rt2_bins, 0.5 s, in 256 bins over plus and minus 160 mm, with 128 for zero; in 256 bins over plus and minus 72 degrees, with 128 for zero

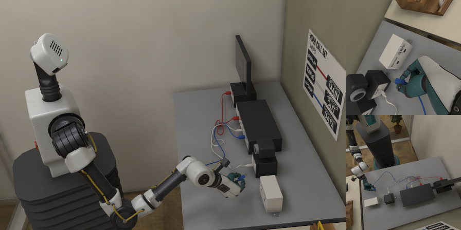R 592 -331 92, 75 55 -37, 24 -75 -61, 2, tips 16 34 125, 16 58 126, 6 44 67, -10 41 60, -22 40 54. Base. Camera 27 -1292 1192, 26 78 -57, 92 -38 -10

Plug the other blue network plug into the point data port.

0 124 116 124 146 131 122 255 128 128 128 128 128 128 128 128 128 128 128 128 128 128 128 128 128 128
